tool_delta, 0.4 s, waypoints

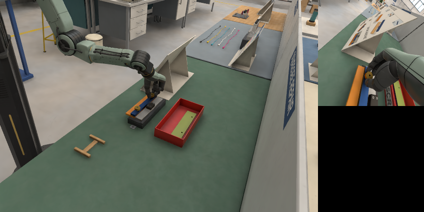R 26 636 1010, -1 100 0, 66 0 75, 20, tips 18 35 148, 31 75 150, 8 73 149, -14 49 72. Base. Camera 712, 6 57 82, 100 -10 0

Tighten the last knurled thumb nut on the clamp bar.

R500501500500499562485t503510498i499496498m500497499r500501497 B500500500
